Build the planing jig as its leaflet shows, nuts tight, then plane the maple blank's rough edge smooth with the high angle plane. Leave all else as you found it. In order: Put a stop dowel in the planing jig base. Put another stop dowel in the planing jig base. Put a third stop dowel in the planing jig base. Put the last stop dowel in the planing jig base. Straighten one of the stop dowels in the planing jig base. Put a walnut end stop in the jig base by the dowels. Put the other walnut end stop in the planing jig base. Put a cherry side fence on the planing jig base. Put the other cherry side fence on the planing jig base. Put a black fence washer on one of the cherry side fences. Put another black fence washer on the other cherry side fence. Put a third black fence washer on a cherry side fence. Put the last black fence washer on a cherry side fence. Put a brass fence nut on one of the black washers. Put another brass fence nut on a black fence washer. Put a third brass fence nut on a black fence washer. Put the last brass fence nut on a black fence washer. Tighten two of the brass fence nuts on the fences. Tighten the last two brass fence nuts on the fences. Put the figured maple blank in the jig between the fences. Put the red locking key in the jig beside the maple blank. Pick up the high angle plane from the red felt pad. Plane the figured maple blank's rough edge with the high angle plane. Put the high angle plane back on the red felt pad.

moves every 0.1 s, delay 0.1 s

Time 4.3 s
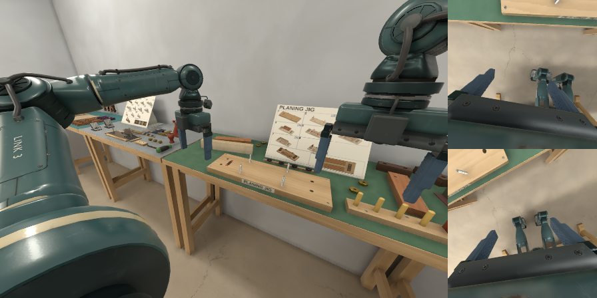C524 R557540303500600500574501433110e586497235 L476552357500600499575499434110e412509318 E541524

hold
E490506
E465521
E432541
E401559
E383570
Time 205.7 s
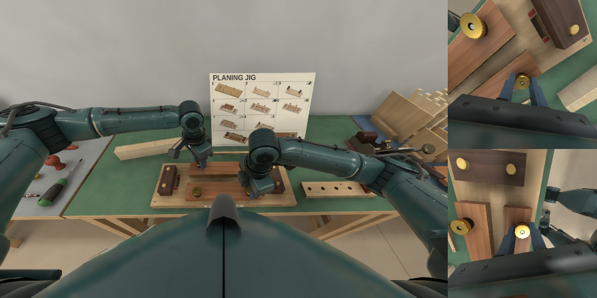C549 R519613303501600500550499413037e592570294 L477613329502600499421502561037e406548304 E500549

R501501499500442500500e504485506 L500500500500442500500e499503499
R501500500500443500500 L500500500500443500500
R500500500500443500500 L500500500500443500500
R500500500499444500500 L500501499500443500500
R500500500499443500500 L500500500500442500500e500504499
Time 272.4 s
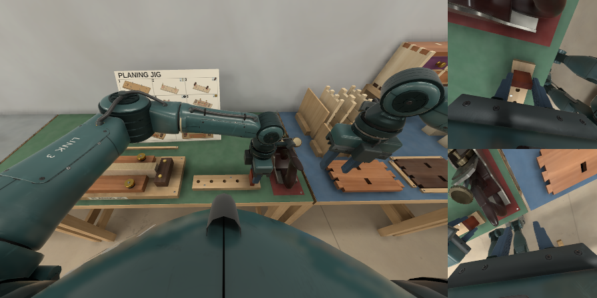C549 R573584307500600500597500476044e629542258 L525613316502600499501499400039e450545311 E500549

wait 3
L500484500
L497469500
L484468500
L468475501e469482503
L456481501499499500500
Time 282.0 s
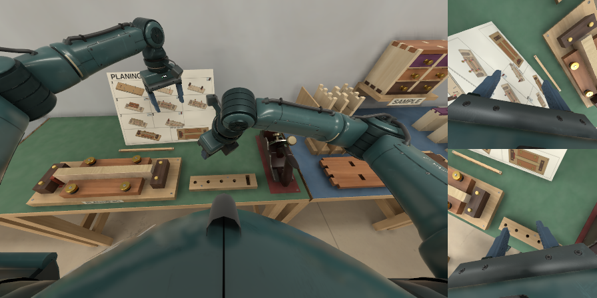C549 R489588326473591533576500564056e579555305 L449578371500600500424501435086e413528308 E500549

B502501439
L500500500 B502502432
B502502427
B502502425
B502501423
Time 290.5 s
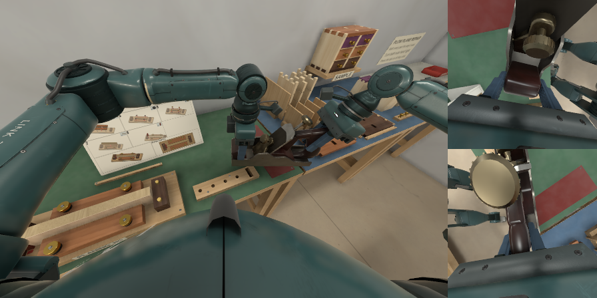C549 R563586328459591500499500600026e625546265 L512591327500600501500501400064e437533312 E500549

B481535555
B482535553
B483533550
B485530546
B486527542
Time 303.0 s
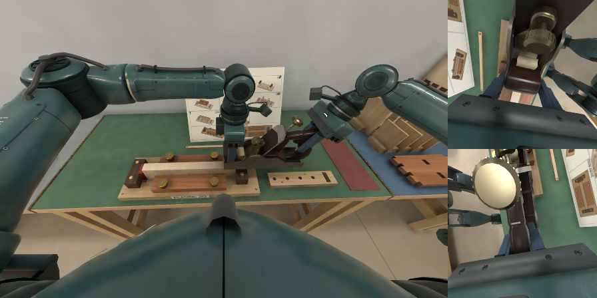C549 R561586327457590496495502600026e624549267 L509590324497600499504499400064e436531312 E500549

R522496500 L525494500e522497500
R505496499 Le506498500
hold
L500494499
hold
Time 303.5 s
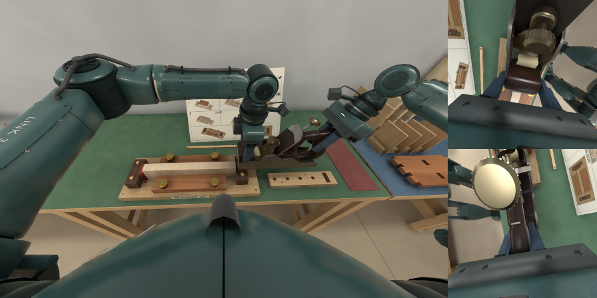C549 R567586328457590496495502600026e626548264 L515590324497600499504499400064e442531312 E500549

B501497496
B503493490
B505489484
B507484477
B508480471
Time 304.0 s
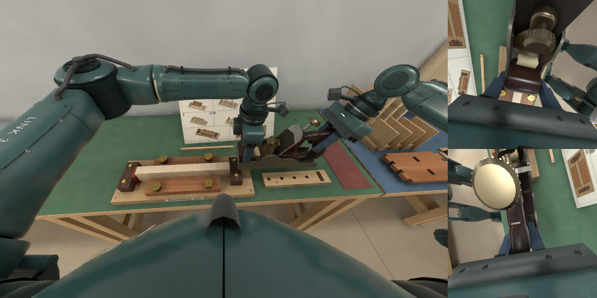C549 R567586328457590496495502600026e626548264 L515590324497600499504499400064e443531312 E500549

B509476466
B511472461
B512469456
B513467452
B513465449
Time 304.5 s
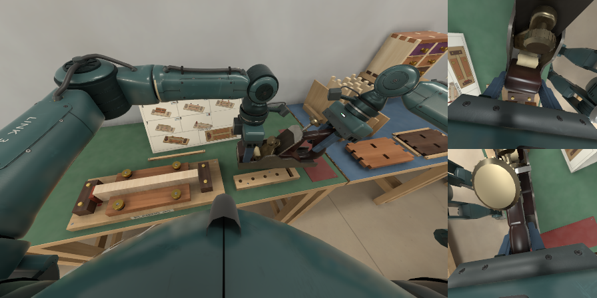C549 R567586328457590496495502600026e626548264 L515590324497600499504499400064e442531312 E500549

B514463447
B514462445
B514461444
B514462445
B514462446
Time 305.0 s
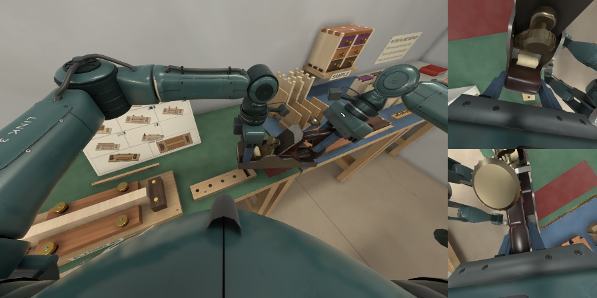C549 R567586328457590496495502600026e626548264 L515590324497600499504499400064e442531312 E500549

B514464449
B513466451
B512469455
B511472459
R497495498 B510476465
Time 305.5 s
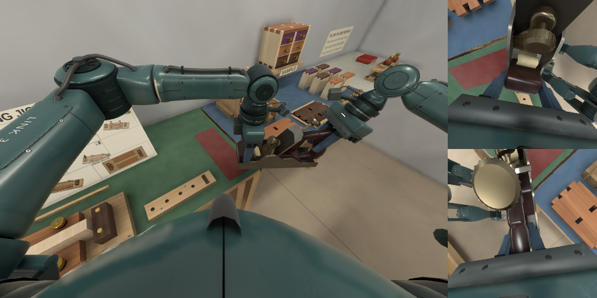C549 R567586328457590496495502600026e625548264 L515590324497600499504499400064e442531312 E500549

B508480470
B507483476
B505487482
B503492488
hold
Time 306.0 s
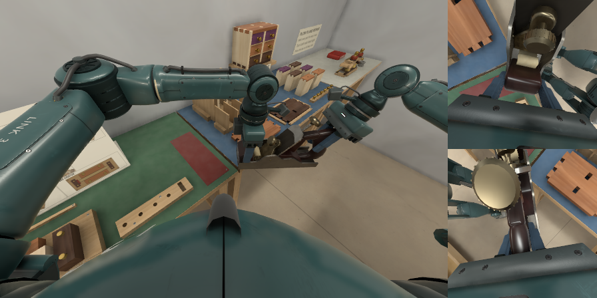C549 R567586328457590496495502600026e625548264 L515590324497600499504499400064e442531312 E500549

hold
hold
hold
hold
hold
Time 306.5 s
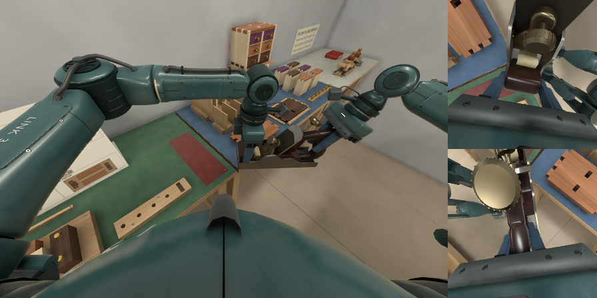C549 R567586328457590496495502600026e625548264 L515590324497600499504499400064e442531312 E500549

hold
R481496497501506500500 L487495509502505497500
R464497496502513499500 L474496519503510495500
R450496493501515500500 L462495522501513496500
R443494490500516501500 L456492521500514497500
R441493489500516501500 L455491519500514498500
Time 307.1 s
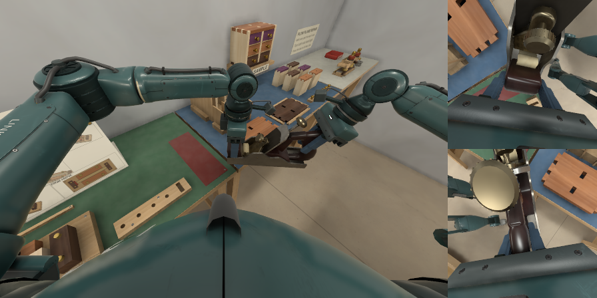C549 R553586326460591506514500599026e624550268 L502591332501600501485501401064e427532311 E500549

R440494489500516501500 L455491519500514499500e463497491
R439494492500516502500 L455492520500514500500e469496491
R440494496500516502500 L456493522500514499500e471497490
R442494500500515502500 L459493525500513499500e478500492
R444495504500514501500 L461494527500513500500e485500494
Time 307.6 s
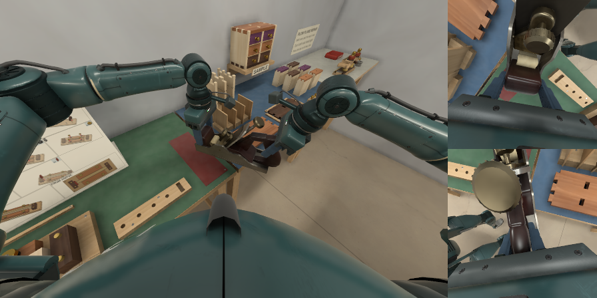C549 R523586323463591519544499590026e608555287 L478590345502600501456502410064e411533306 E500549

R446495509500514501500 L463494530501512500500e490498496
R447496512500514501500 L464495531500512500500e496500499
R449496515501513501500 L466495532500512500500
R451499516501513501500 L468499531500511500500
R457506515501511501500 L473506528501510500500
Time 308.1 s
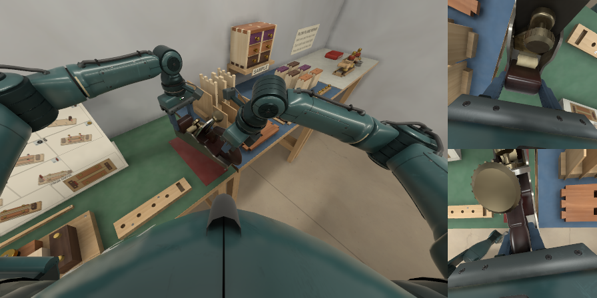C549 R496587330470591527566500575026e581557304 L458591363503600500434502425064e409534305 E500549

R464514513501510501500 L478514522501508501500
R475522508500507501500 L486522514500506501500e509509504
R485526505500504501500 L493527507500503501500e508513503
R493526502501502501500 L499527502501501500500e506514503
R495523501 L501524500501501500500e505512502
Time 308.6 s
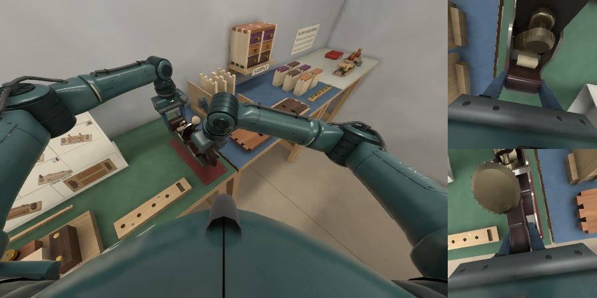C549 R482601335473591531576500565026e570564305 L449605373502600500425502434064e413542306 E500549

R496516500500501501500 L501517499e504509502
R498510499 L502512497e503507502
R499505499 L502506497e502504502
R499503499 L502503497e501502501
R499499499 L502500497e500501502
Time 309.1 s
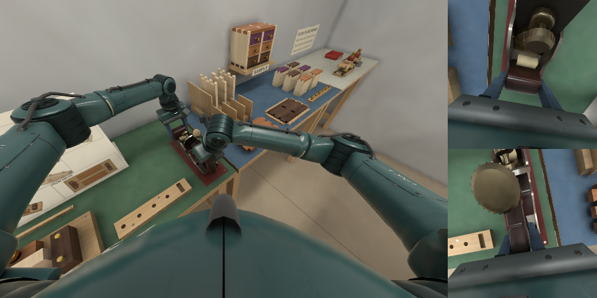C549 R481611335474591531576500564026e569568304 L449616374502600500424502435064e415547307 E500549

R499499499 Le498501501
hold
hold
R498503500501500500530 L502504497500499499522
hold
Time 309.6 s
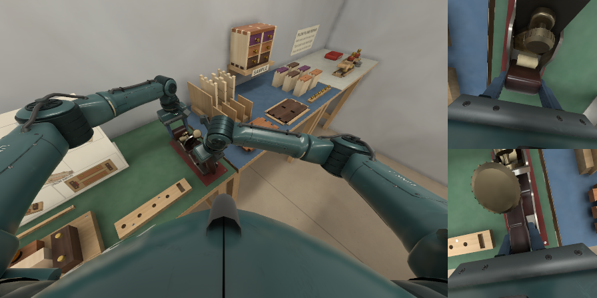C549 R481611336473591531577500564026e569568304 L449616374501600500424501435064e416547308 E500549

hold
hold
L498502499
hold
hold
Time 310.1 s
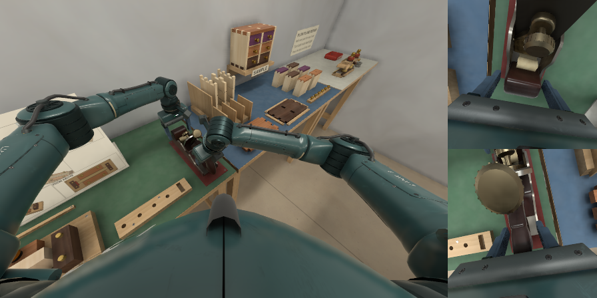C549 R480611336473591532576500564056e569569304 L449617374502600500425502434086e415547308 E500549

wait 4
L499500500
hold
hold
hold
R504491494 L500483500
R508478490 L500465500e494480501
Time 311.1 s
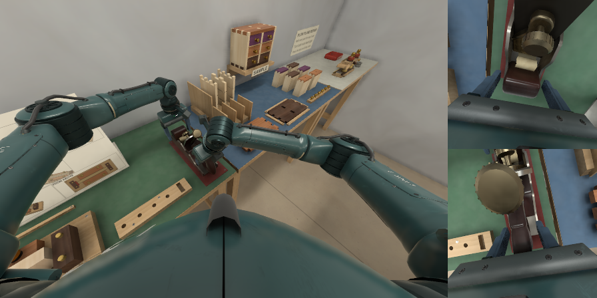C549 R481610335473591532576500564056e569568304 L449614374502600500425502434086e414546307 E500549

R511469488 L500453499
R512468487e510485504 L499452497
R511466488 L497451492
R510466488 L494457483
R510465487 L488470469
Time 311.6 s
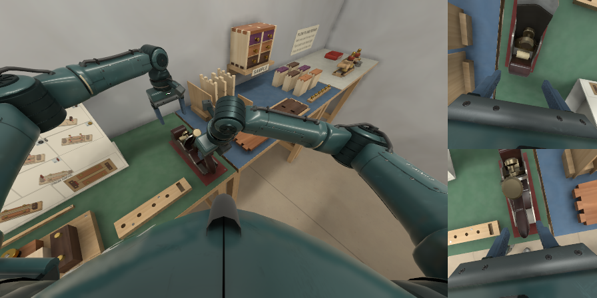C549 R486591329473591532577500564056e574560306 L448589370502600500424502435086e408533305 E500549

R510462487 L483483457
R509464489 L480492450e455496470
R508470491 L480496448e458496467
R505484495 L483499453e465497468
R501495499 L486499461e473502473
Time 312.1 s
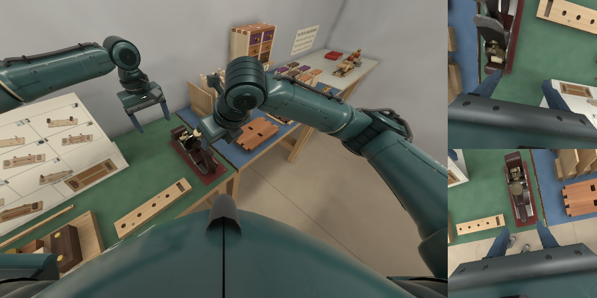C549 R491574324473591532577500564056e576552308 L438583345502600501424502435086e385530290 E500549

L491499477e485501484
L497501492
hold
hold
L500500500500500500500
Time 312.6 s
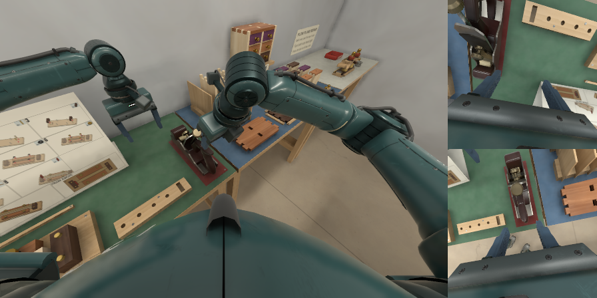C549 R491575324473591532577500564056e575552308 L436583339502600500424502435086e382531285 E500549

hold
hold
hold
hold
hold
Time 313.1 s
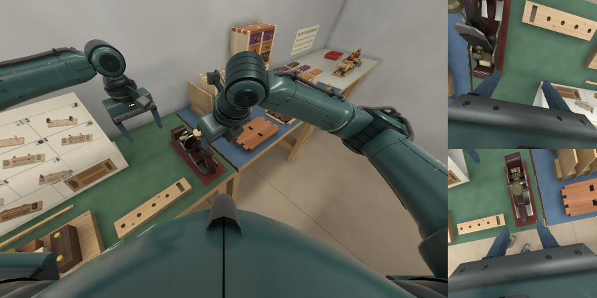C549 R491575324473591532577500564056e575552308 L436583339502600500424502435086e382531285 E500549

hold
hold
hold
hold
hold
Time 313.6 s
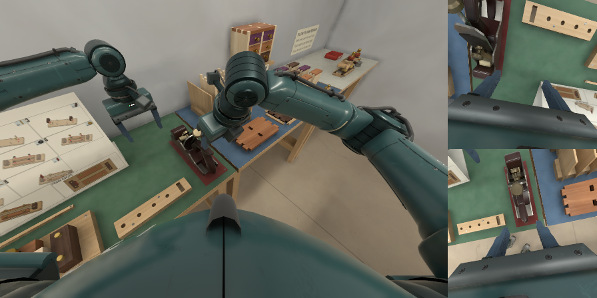C549 R491575324473591532577500564056e575552308 L436583339502600500424502435086e382531285 E500549

done
